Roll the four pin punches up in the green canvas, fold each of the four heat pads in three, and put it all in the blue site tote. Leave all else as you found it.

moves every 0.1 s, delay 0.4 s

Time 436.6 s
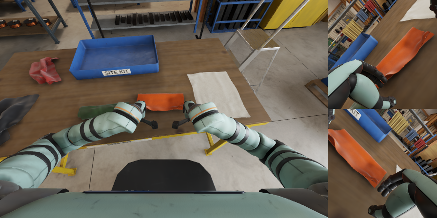C559 R524618313498600502501498600030t513518605i518560605m504560605e592606270 L478618313503600502499502400030t513482604i517439605m504439606e410602276 E500555

B506435514
B506434514
B506436513
B506440512
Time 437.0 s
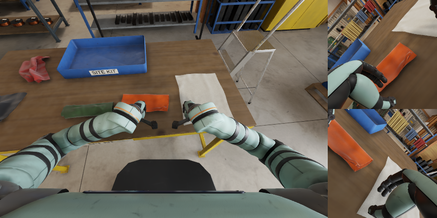C559 R523618313497600502500498600030t513518605i518560605m504560605e590606270 L477618313502600502499502400030t513482604i517439605m504439606e408602276 E500555

B505444511
B504451510
B503458508
B502467507
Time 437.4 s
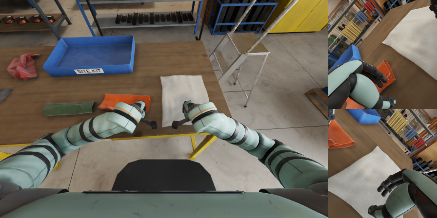C559 R523618313497600502500498600030t513518605i518560605m504560605e589606270 L476618313502600502499502400030t513482604i517439605m504439606e407602276 E500555

B502477505
B501487503
hold
hold
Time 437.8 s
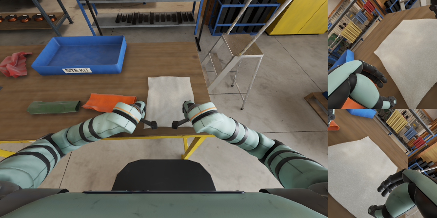C559 R522618313497600502500498600030t513518605i518560605m504560605e588606270 L476618313502600502499502400030t513482604i517439605m504439606e406602275 E500555

hold
hold
hold
hold
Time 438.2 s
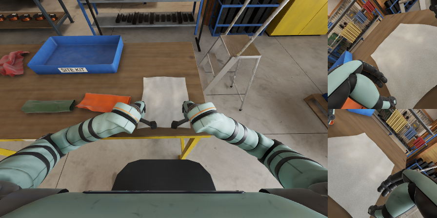C559 R522618313497600502500498600030t513518605i518560605m504560605e587606270 L476618313502600502499502400030t513482604i517439605m504439606e406602275 E500555

hold
hold
hold
Le493488511
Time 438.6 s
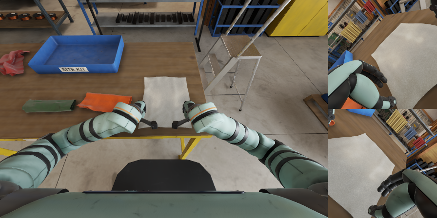C559 R523618313497600502500498600030t513518605i518560605m504560605e589606270 L477618313502600502499502400030t513482604i517439605m504439606e408602275 E500555

Le487472524
Le486464529
Le488461528
Le492460527
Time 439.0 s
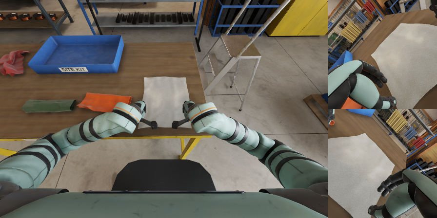C559 R523618313497600502500498600030t513518605i518560605m504560605e589606270 L477618313502600502499502400030t513482604i517439605m504439606e408602275 E500555

Le496469520
hold
hold
hold
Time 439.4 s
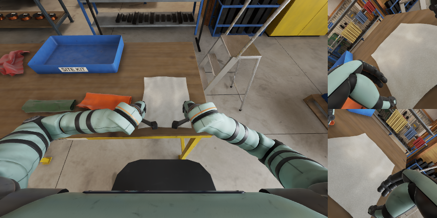C559 R523618313497600502500498600030t513518605i518560605m504560605e589606270 L477618313502600503499503400030t513482604i517439605m504439606e402588287 E500555

hold
Re509487511
Re517473524
Re518465530
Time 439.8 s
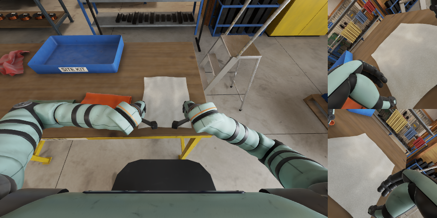C559 R523618313497600502500498600030t513518605i518560605m504560605e589606270 L477618313502600502499503400030t513482604i517439605m504439606e401580292 E500555

Re516462530
Re512460529
Re507470520
hold
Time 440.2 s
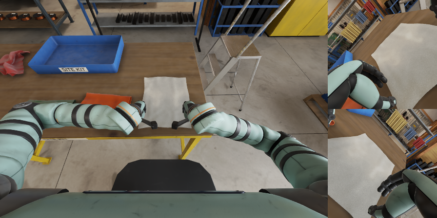C559 R523618313497600502500498600030t513518605i518560605m504560605e593600275 L477618313502600502499502400030t513482604i517439605m504439606e401580292 E500555

hold
hold
hold
R500503499 L501503500
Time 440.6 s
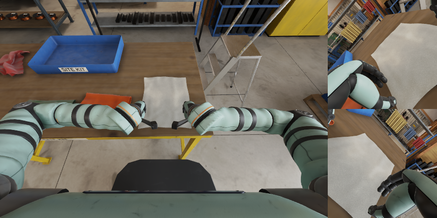C559 R523618313497600502501498600030t513518605i518560605m504560605e598585286 L477618313502600502499502400030t513482604i517439605m504439606e401581291 E500555

R501508500 L502508500
R501513500499500499500 L502513500
R501516499 L502516500
R501517499 L501517499
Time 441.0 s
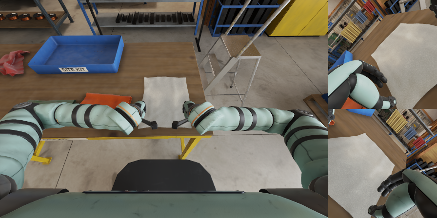C559 R523618313497600502501498600030t513518605i518560605m504560605e598585287 L477618313502600502499502400030t513482604i517439605m504439606e401581291 E500555

R500517499 L501517499
R500515499 L500516499e501504498
R500513499 L500513499e500502499
R500509499 L500509500
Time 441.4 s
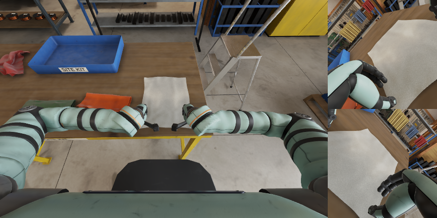C559 R523625313498600501501499600030t513518605i518560605m504560605e598587285 L478625314502600502499502400030t513482604i517439605m504439606e402584290 E500555

R500506499 L500505499
L500502498
hold
hold
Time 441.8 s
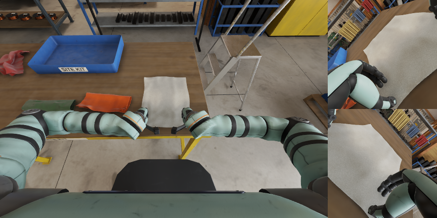C559 R523632313498600501500499600030t513518605i518560605m504560605e599589282 L478632314502600502499502400030t513482604i517439605m504439606e402586288 E500555

R500499499
R500500499 L500500500
R500501499
R500501499 L500501499
R500501499 L500501499
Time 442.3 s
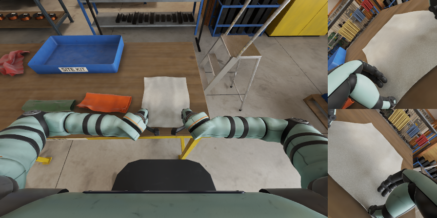C559 R523633313498600501500499600030t513518605i518560605m504560605e599590282 L478633314502600502499502400030t513482604i517439605m504439606e402586288 E500555

L500501499
L500502499
hold
hold
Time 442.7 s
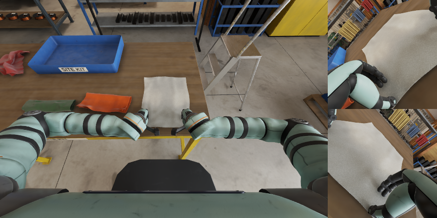C559 R523634313498600501501499600030t513518605i518560605m504560605e599590282 L478634314502600502499502400030t513482604i517439605m503439606e402587288 E500555

Rm499500500 Lt500500501
Rt499500500 L500501499
hold
Lm500501499
hold
Lt499501500
Lm500499500
Rm501501500
Rt500503500i500498500m501497500 Lt500497500i500503500m500502501
Rt500505500i500496500m500495500 Lt500495500i500505500m500504501
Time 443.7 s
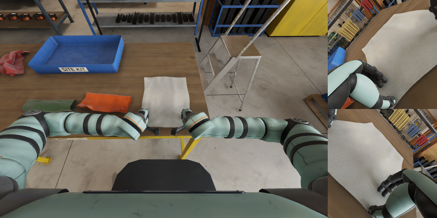C559 R523634313498600501500499600030t513518604i518560605m503561605e599590282 L478634314502600502499502400029t513481605i517439605m503439605e402587288 E500555

hold
R500502500t500505500i500496500m500495500 Lt500495500i500505500m500505500
Rt500505500i500496500m500495500 Lt500495500i500505500m500506500
R500501500t500505500i500496500m500495500 Lt500495500i500505500m500506500
Rt500506500i500496500m500495500 Lt500495500i500505500m500506500
Rt500506500i500496500m500495500 Lt500494500i500505500m500506500
Rt500506500i500496500m500495500 Lt500497499i500505500m500506499
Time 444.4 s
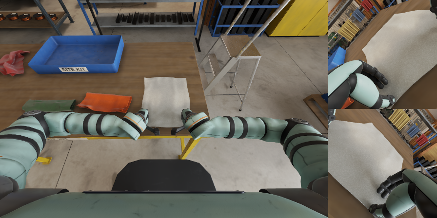C559 R523634313498600501500499600023t513521605i518557605m503556605e599590282 L478634314502600502499502400022t512479605i517444605m504443606e402587288 E500555

Rt500507499i500495500m500494499 Lt500498499i500506500m500507499
Rt500507499i500495500m500494499 Li500506500m500506499
R501501500t500507499i500495500m500494500 L500501500i500506500m500505500
Ri500495500 Li500507499m500505500
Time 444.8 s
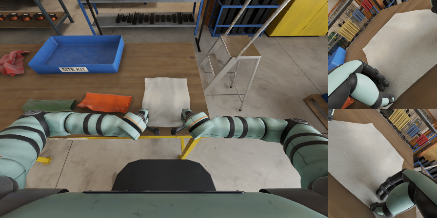C559 R523634314498600501500499600014t512524605i518552605m503551605e599590282 L478634314502600502499502400014t512477605i517450605m504450606e402587288 E500555

Rt500505500i500495500m500495500 Li500506498m500505500
Rt500501500i500494499m500494500 Lt501494499m500502499
R500501499i500494498 Lt502482495i499509496m500504497
Rt501510497i499494498m501497498 Lt503471489i498515492m501507495
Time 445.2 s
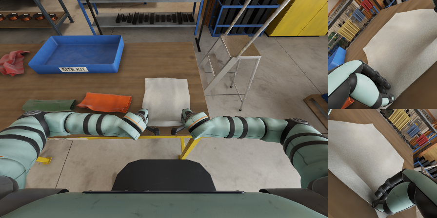C559 R523634313498600501500499600003t513530605i518547605m503545605e599590282 L478634314502600502499502400007t512476604i517456606m503457605e402587288 E500555

Rt502523492i498487495m501494496 Lt503470486i498516490m501509494
Rt504533485i498481491m501491494 L500500499i498517490m501507496
Rt504534483i498479489m501489494 L500501499t504477488
Rm501489493
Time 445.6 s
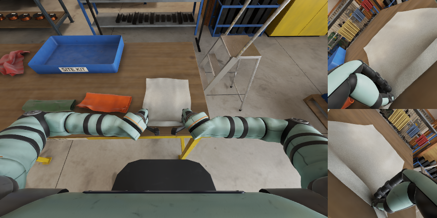C559 R523634314498600501501499600000t513529606i518543606m503541606e599590282 L478634314502600502499502400000t513474604i517463604m503460605e402587288 E500555

Ri498479489m500488493 Li497516490
L499501499t506479489m502507497
Rt505533483
Lt506479489i497515491m502508497
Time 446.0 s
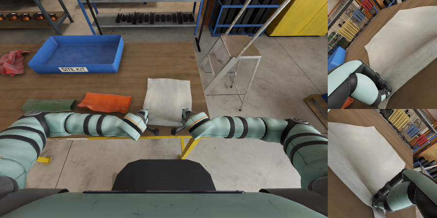C559 R523634313498600501501499600000t512532605i517541605m504541606e599590282 L478634314502600502499502400000t510465601i517464603m503463603e402587288 E500555

Rt505533482 L500502499t505478489
hold
R500501500 L500501500
R500501501 Lm501508496
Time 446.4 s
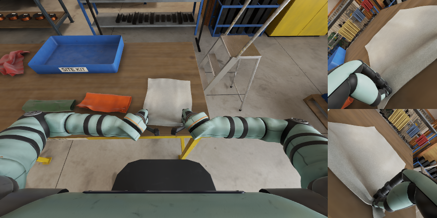C559 R523634313498600501501499600000t512532605i518540605m504540605e599590282 L478634314502600503499503400000t511464601i517465603m503464603e402587288 E500555

R500501501 L500502501
R501501502 L500501502t505477488
L500501502
R501502502 L500501502
R500502502 L500501502
R500501502 L500502502
